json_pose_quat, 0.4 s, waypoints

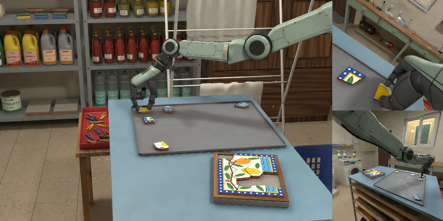R 857 169 32, -4 7 -100, 84 54 1, 15, tips 20 32 149, 21 79 150, 8 53 89, -13 49 80. Base. Camera 53 1732 758, 38 -84 -39, -91 -41 1
{"arm": {"position": [0.857, 0.169, 0.032], "rotation": [0.035, -0.477, -0.878, -0.024], "gripper": 0.015, "thumb": [0.020, 0.032, 0.149], "index": [0.021, 0.079, 0.150], "middle": [0.008, 0.053, 0.089], "ring": [-0.013, 0.049, 0.080]}, "base": [0.000, 0.000, 0.000]}

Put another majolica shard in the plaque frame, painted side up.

{"arm": {"position": [0.857, 0.169, 0.030], "gripper": 0.000, "thumb": [0.020, 0.039, 0.148], "index": [0.021, 0.070, 0.150], "middle": [0.007, 0.053, 0.089]}}
